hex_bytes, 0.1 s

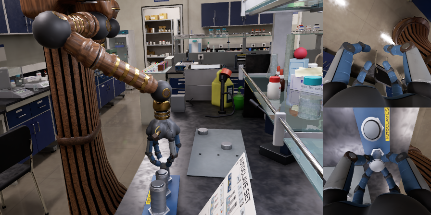R -11 497 971, 0 100 0, -52 0 85, 40, tips 0 -29 178, 29 1 178, 0 30 178, -30 1 178. L -484 323 2150, 0 100 0, 92 0 -38, 60, tips 0 40 179, 39 0 178, 0 -39 178, -39 0 178. Base. Camera 606, -1 27 96, 100 4 0

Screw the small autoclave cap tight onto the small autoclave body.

8057FE7FE7FF7FEA81DFE800800800800800800800800800800800800800800800800800800B22800800800800800800800800800800800800800800800
